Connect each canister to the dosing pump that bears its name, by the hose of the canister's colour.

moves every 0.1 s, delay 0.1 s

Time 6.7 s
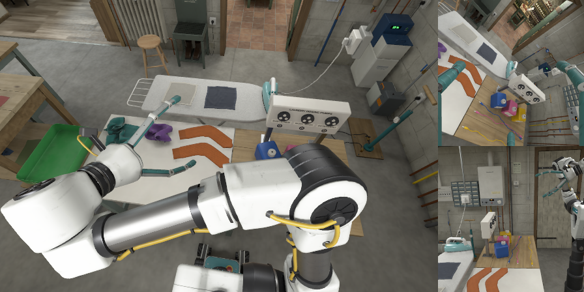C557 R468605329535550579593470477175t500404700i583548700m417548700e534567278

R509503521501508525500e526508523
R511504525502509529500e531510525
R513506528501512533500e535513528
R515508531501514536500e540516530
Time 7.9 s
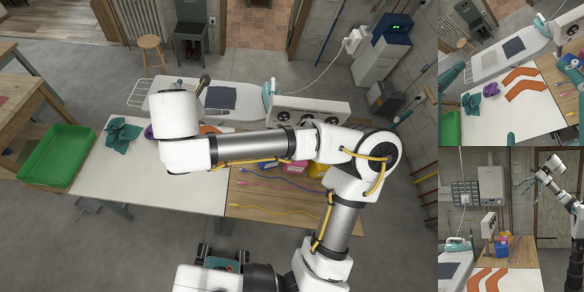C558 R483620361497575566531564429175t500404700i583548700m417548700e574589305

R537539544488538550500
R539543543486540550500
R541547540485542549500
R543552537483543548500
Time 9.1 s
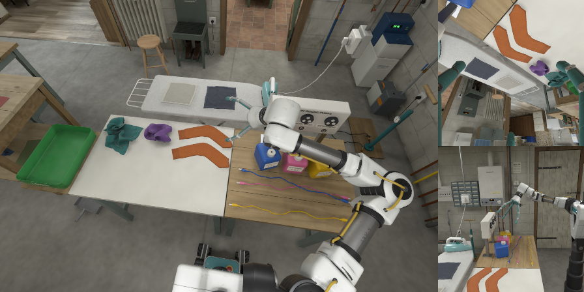C558 R524673389462575554410455498175t500404700i583548700m417548700e621645300

R542558496480538531500e532540460
R539555493481536529500e529533459
R537552490482534527500
R534548488483532524500
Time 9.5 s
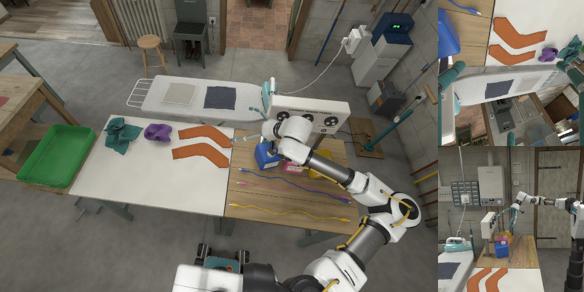C558 R535689387460573554432436536175t500404700i583548700m417548700e630657288

R531544487484529522500
R527540486485527520500
R525535485487524518500
R521531485488521515500
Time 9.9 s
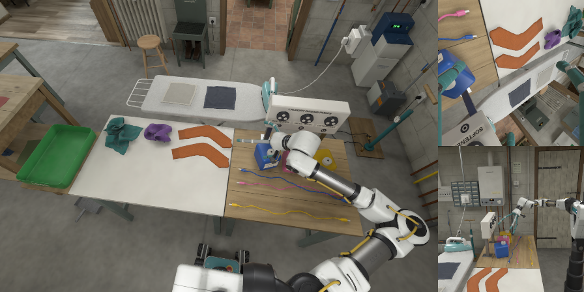C558 R545702384459573555463432563175t500404700i583548700m417548700e635664277

R518526486490518513500
R514521488491515511500
R512517490493512508500
R508511492495508506500
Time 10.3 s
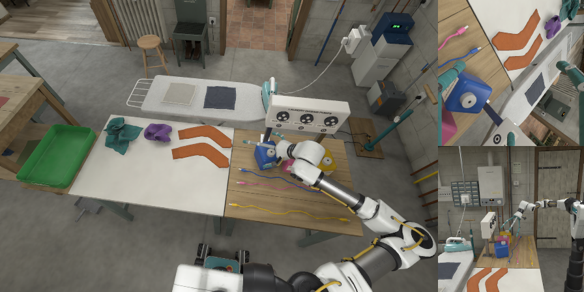C558 R550710380459573555485436575175t500404700i583548700m417548700e637666270

R505507495497505504500
R501503497
hold
hold
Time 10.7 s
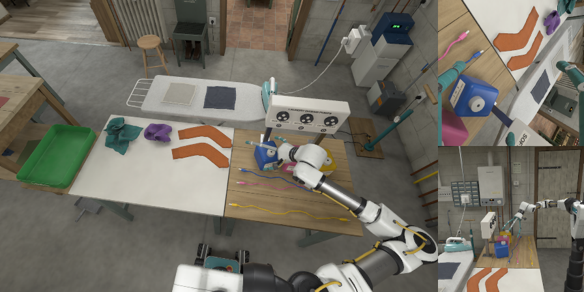C558 R552712379459573554490437577175t500404700i583548700m417548700e638667268

hold
hold
hold
R498498498
R497498498
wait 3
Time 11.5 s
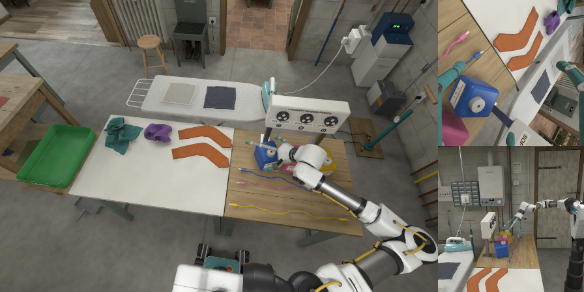C558 R551711379459573554490437577175t500404700i583548700m417548700e638667268

R497498494500499500500t500501500i499500500m501500500
R496497488499498501500t500507500i494497500m506497500
R494499480498496504500t500512500i490494500m510494500
R491502474496494507500t500511500i490494500m510494500
R487512473494493511500t500511500i491494500m509494500
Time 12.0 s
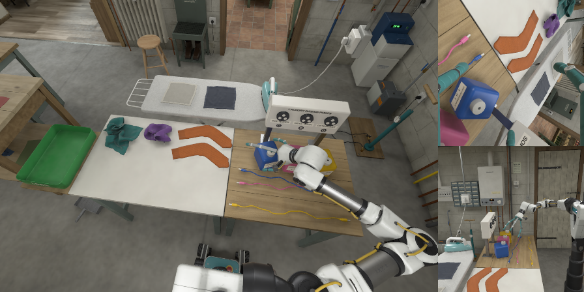C558 R550711375456573552490438578160t500414700i575543700m425543700e639666265

R485522477492493514500t500511500i491494500m509494500
R485537487492497517500t500511500i491495500m509495500
R488549498491502518500t500511500i490495500m510495500e499514496
R493559505492507517500t500511500i490495500m510495500
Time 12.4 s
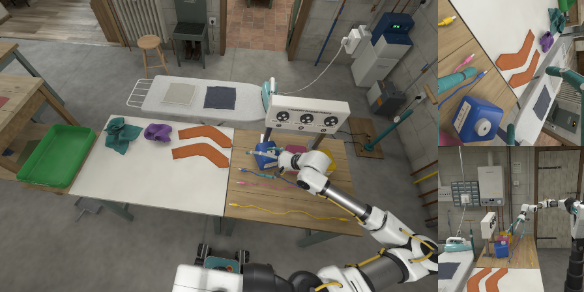C557 R545719368442569544494443582132t500428700i563536700m437536700e640669262

R499563510493511516500t500511500i490495500m510494500
R504566511494513514500t500511500i490494500m510494500
R507567511494515513500t500511500i490494500m510494500
R510567511495515511500t500511500i490494500m510494500
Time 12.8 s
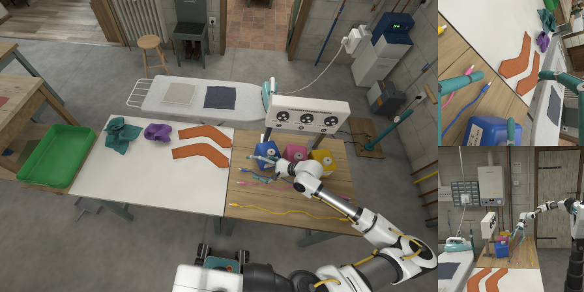C558 R545738372436562545513450586103t500443700i550529700m450529700e638676262

R511565512495515509500t500512500i490494500m510494500
R511558512496513506500t500512500i490494500m510494500
R510550511497511504500t500512500i490494500m510494500
R508537509497508502500t500512500i490494500m511494500
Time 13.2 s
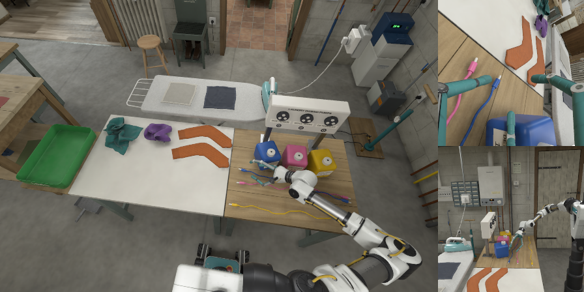C558 R549758376437558551530457585073t500458700i538522700m463521700e635685263

R506525507498506500500t500512500i489494500m511494500
R503513504t500513500i489494500m511494500
Rt500512500i489494500m511495500
R499502500t500506500i495497500m505498500
